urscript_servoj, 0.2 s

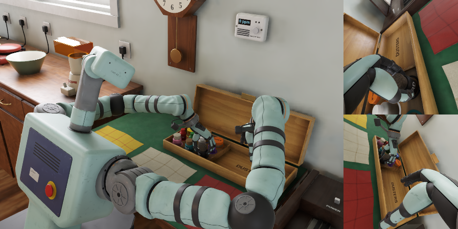R joints 5 102 43 108 146 -88 9, 480 -350 202, 0 0 -100, 70 72 0, 81, tips 13 -10 103, 18 89 104, 3 90 105. L joints 99 29 -59 86 93 -77 36, 578 -110 47, 0 0 -100, -45 89 0, 32, tips 13 -16 104, 18 -61 105, 4 -62 105. Torso joints 80. Base. Camera -282 -744 733, 66 61 -45, 68 -73 0
servoj([0.0797, 1.7803, 0.7516, 1.8848, 2.5429, -1.5413, 0.1592]) # right
rq_move(0) # right
set_thumb([0.013, -0.010, 0.103]) # right
set_index([0.018, 0.089, 0.104]) # right
set_middle([0.003, 0.090, 0.105]) # right
servoj([1.7319, 0.5015, -1.0369, 1.5059, 1.6165, -1.3393, 0.6200]) # left
rq_move(153) # left
set_thumb([0.013, -0.016, 0.104]) # left
set_index([0.018, -0.061, 0.105]) # left
set_middle([0.004, -0.062, 0.105]) # left
set_torso([0.080])
set_base([0.000, 0.000, 0.0000])

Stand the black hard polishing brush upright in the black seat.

rq_move(140) # left
set_thumb([0.013, -0.014, 0.104]) # left
set_index([0.018, -0.064, 0.105]) # left
set_middle([0.004, -0.065, 0.105]) # left
